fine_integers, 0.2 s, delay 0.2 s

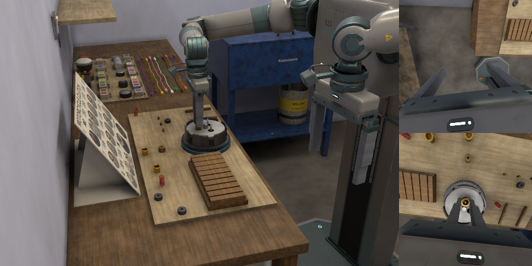R 491 -240 904, 0 0 -100, -18 -98 0, 26. L 455 391 1080, 0 0 -100, 0 -100 0, 128. Base. Camera 1021 976 1552, -36 -81 -46, -91 41 -2
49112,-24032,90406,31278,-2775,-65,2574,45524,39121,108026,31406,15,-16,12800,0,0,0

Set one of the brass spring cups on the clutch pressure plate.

49119,-24040,90230,31276,-2770,-54,47,45506,39119,108034,31411,16,0,12800,3,9,2
